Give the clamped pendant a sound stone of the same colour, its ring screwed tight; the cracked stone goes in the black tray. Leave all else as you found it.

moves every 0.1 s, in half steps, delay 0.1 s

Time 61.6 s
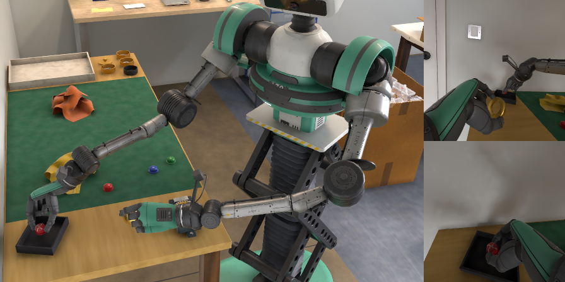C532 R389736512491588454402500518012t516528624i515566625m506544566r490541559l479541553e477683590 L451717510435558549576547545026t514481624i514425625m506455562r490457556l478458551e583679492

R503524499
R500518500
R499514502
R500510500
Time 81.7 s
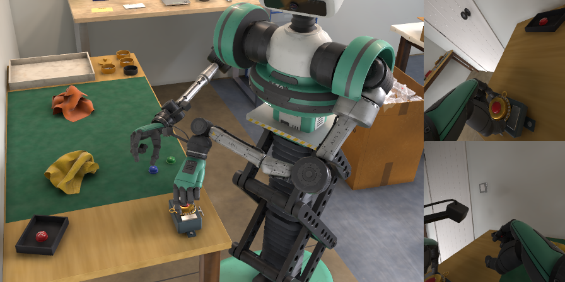C532 R455711561502558418419453465021t515522624i515573626m506543574r490540566l478539560e515677679 L484727534500600500536500593038t515489624i515417626m506457574r490460566l479461559e568690515

L501500503500500500500
hold
L500500500
hold
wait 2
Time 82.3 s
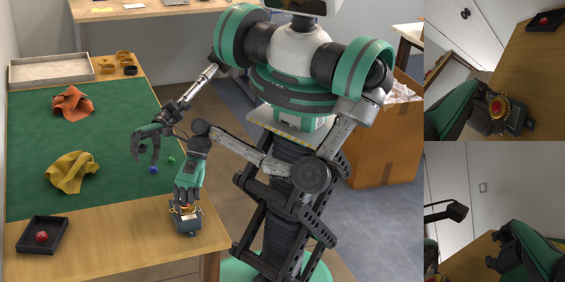C532 R455711561502558418419453465021t515522624i515573626m506543574r490540566l478539560e515677679 L484727535500600500536500593038t515489624i515417626m506457574r490460566l479461559e568690515

L500500500t500497500i500501500
Lt500492500i500507500
L500500500500502500500t500489500i500511500
L500500500500508500500t500499500i500501500
L502500501500532500500t500495499i501505499m500500499r500499499l500500499
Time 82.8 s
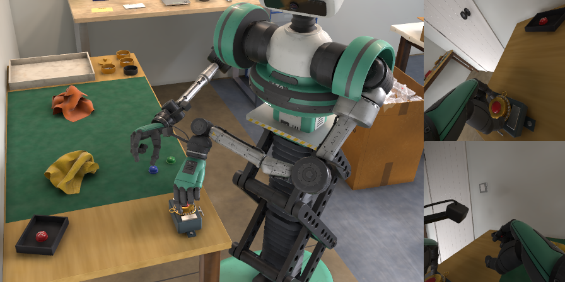C532 R455711561502558418419453465021t515522624i515573626m506543574r490540566l478539560e515677679 L484727535500600500537500593027t515482625i515423626m506457574r490460566l479461559e568690515

L502498501500560500500t500490498i501511498m500500497r500500497l500500498
L502498501501584503500t500487498i501514498l501500497e548478429
L502498501503598503500m500500497r500500497
L503498499503604503500t501486497i502516497m500500497r500500497l501499497
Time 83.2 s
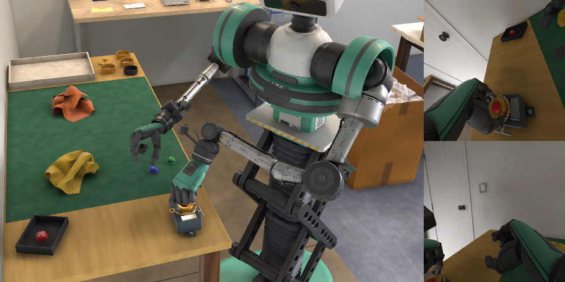C532 R455711561502558418419453465021t515522624i515573626m506543574r490540566l478539560e515677679 L484727535500600499575500567026t515481624i515423625m506457572r491460564l479461557e574688506

L503498499504604502500m500500497r500500497e547456431
L503496499503604503500m500500497r500500497l500500498
L501496498503604503500t500487498m500500497r500500497l500500498
L501496498503602503500
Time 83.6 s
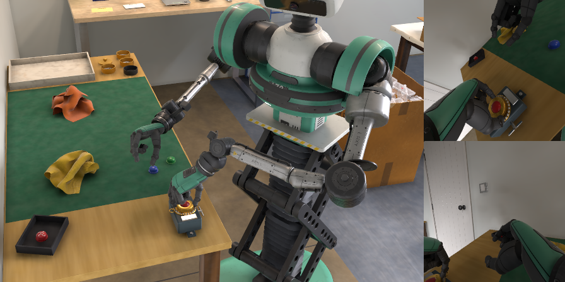C532 R455711561502558418419453465021t515522624i515573626m506543574r490540566l478539560e515677679 L485728535500600499600500498025t516480624i515423625m506457568r491460560l479461554e584680492

L501496498503598503500m500500497r499499498l500499498
L499496497503594503500
L499496497504594502500
L499498497502598501500m500499498r500499499l500499499
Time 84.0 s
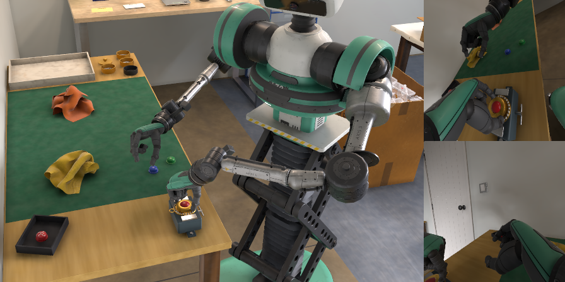C532 R455711561502558418419453465021t515522624i515573626m506543574r490540566l478539560e515677679 L485728534500600499576499435025t515480624i515423625m506457564r490459558l479460552e581670486

L499498497501602503500
L499498497503604503500
L499500497504606502500m500499500r500499499
L498500499502606501500e404474562
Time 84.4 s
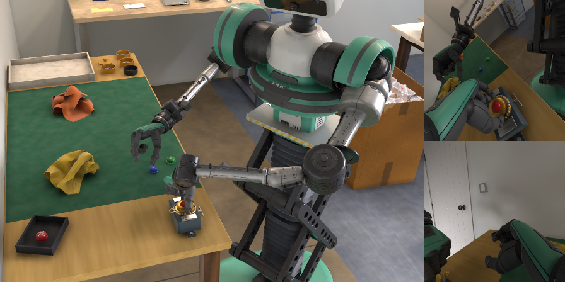C532 R455711561502558418419453465021t515522624i515573626m506543574r490540566l478539560e515677679 L485729534499600500514500401026t515480624i515423625m506456563r490459557l478459551e569669492

L500500500500606500500
L500500500500600500500
L500500500500590500500
L499498502500564500500
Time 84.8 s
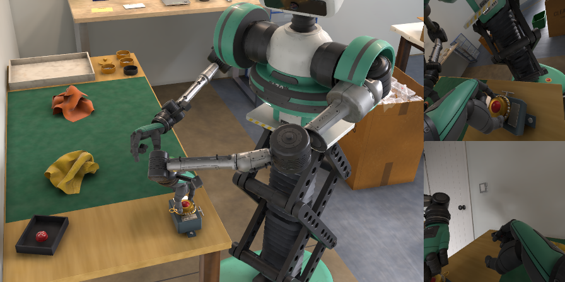C532 R455711561502558418419453465021t515522624i515573626m506543574r490540566l478539560e515677679 L485729533499600500445500417026t515480624i515423625m506455563r490458556l478459551e551663505

hold
hold
Li501515498r500499499
L502496501t500494499i500507499r500499500
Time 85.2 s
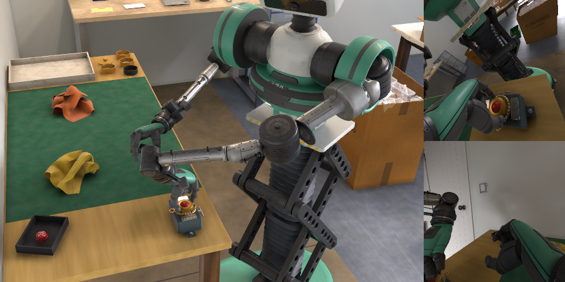C532 R455711561502558418419453465021t515522624i515573626m506543574r490540566l478539560e515677679 L485728533499600500429500429026t516480624i515423625m506455563r490458556l478459551e545661513

L502492501501490498500t500501500i501500500r500501500
L500492500501462498500i500499500r500501500e526504463
L500492500499430497500t500501500i500498500e552514437
L503494499499406497500t501501500i500498500e575522420
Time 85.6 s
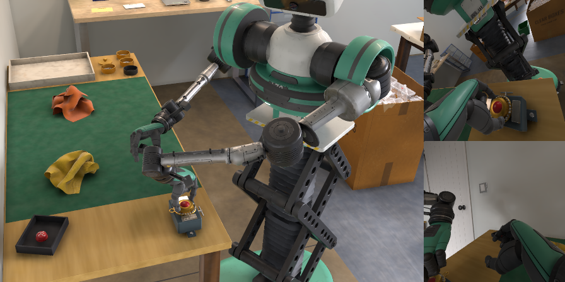C532 R455711561502557418419453465021t515522624i515573626m506543574r490540566l478539560e515677679 L485727534500600500442500418029t515482624i515422626m506455563r490458556l478459551e547662510

L503494499501396498500t500503500i500497500
L503494499501392498500t500506500i500496500m500501505r500501504l501502502
L503496499501390498500m500502507l500502505
L502496501501388498500m500502507r500501507l500501504
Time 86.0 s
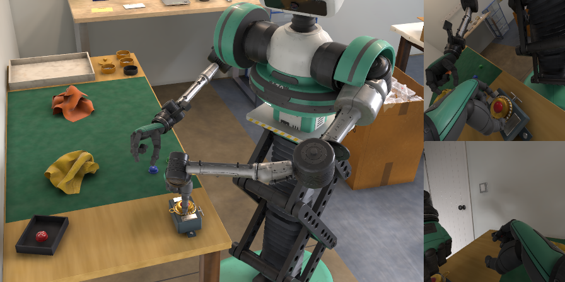C532 R455711561502558418419453465021t515522624i515573626m506543574r490540566l478539560e515677679 L485727534501600499512499401035t515487624i515418626m506456566r490459558l479460552e563666495

L501496503500390500500m500500506l500500503e578498456
L501498503500396500500t500501500r500500504e563502472
L501500503500402500500l500500502
L501502503501404498500m500500501r500500502
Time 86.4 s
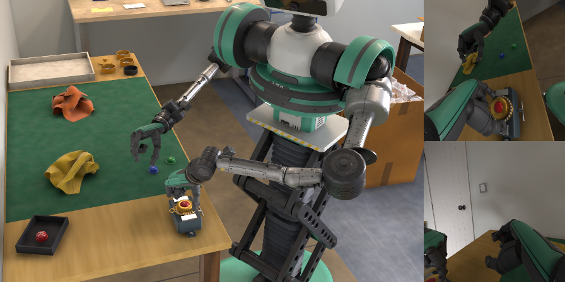C532 R455711561502557418419453465021t515522624i515573626m506543574r490540566l478539560e515677679 L485726534501600499577499436037t515489624i515417625m506456573r490460564l478460556e579668486

L501500503499404497500l500500502
L501500503498400499500
L498502504498394499500
L499504502499390497500l501500501
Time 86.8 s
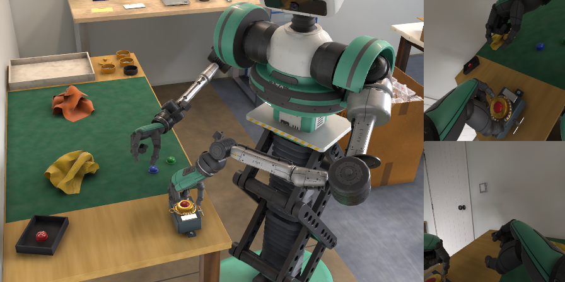C532 R455711561502558418419453465021t515522624i515573626m506543574r490540566l478539560e515677679 L485726535500600500600500501037t515489624i515417625m506457574r490460566l478461558e584674488

L497504501497390497500
L497504501495392496500
L499506502495394496500
L500506500497410497500
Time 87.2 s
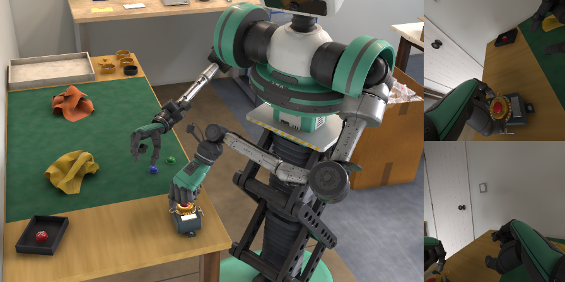C532 R455711561502558418419453465021t515522624i515573626m506543574r490540566l478539560e515677679 L484726535499600501571500570037t515489624i515417625m506457574r490460566l479461559e576685501

L499508502497434497500
L500506500499460497500
hold
L500502500
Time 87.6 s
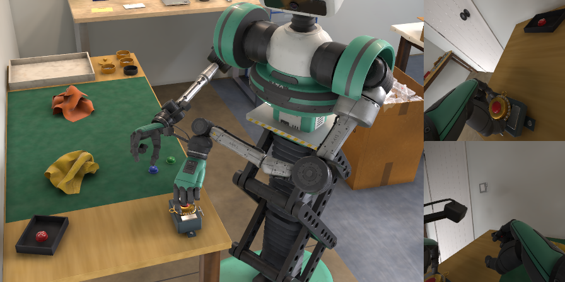C532 R455711561502558418419453465021t515522624i515573626m506543574r490540566l478539560e515677679 L484727535499600500536500593037t515489624i515417625m506457574r490460566l479461559e568689514

hold
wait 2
Lt500494500i500505500
Lt500489500i500511500
Lt500497500i500503500
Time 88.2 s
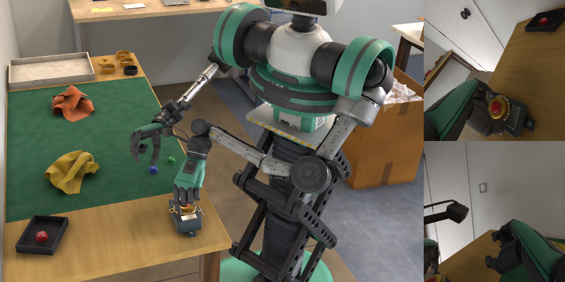C532 R455711561502558418419453465021t515522624i515573626m506543574r490540566l478539560e515677679 L484727535500600500537500593035t515488624i515419626m506457574r490460566l479461559e568689514

L500500500500506500500t500494499i501507499m500500498r500500498l500500499e500494489
L502498501500532500500t500490498i501512498m500500497r500500497l500500497
L502498501500562500500t500488498i501513498m500500497
L502498501502586501500t500486498i501515498m500500497r500500497l501500498
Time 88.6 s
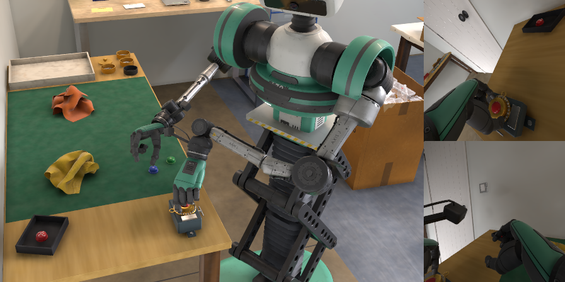C532 R455711561502557418419453465021t515522624i515573626m506543574r490540566l478539560e515677679 L484727535500600500544500590027t515481624i515423625m506456572r490460564l479460558e569688511

L502498501503598503500m500500497r500500497l501499498e555470423
L502498501503604503500m500500497l500500498
L503498499503604503500i502515497m500500497r499500497l500500498
L503496499503604503500e535446441
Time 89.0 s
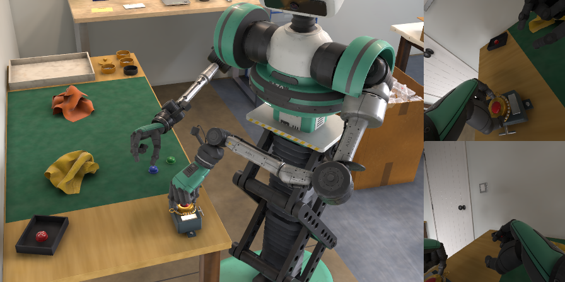C532 R455711561502558418419453465021t515522624i515573626m506543574r490540566l478539560e515677679 L484728535500600500590500543026t515481624i515424625m506456568r491460561l479460555e579683497

L503496499503604503500m500500497r500499497l500499498
L501496498503602503500
L499496497503598503500
L500496496503594503500m500499498r500499499l500499499
